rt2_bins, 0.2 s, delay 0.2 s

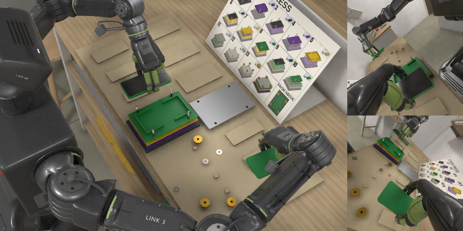R 549 -312 125, 8 -1 -100, 7 100 -1, 63, tips 15 8 125, 24 86 126, 6 86 125, -10 41 57, -22 41 51. L 389 96 128, -2 -4 -100, 3 100 -4, 63, tips 15 -8 124, 23 -85 125, 7 -85 125, -10 -41 57, -21 -41 52. Base. Camera 3 -709 1191, 30 50 -81, 86 -52 0

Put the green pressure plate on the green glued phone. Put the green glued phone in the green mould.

0 102 151 127 129 131 117 130 128 131 126 128 126 128 128 126 127 128 128 128 128 128 128 128 99 120 123 130 129 130 129 125 127 128 130 128 128 130 128 128 127 128 128 128 128 128 128 128
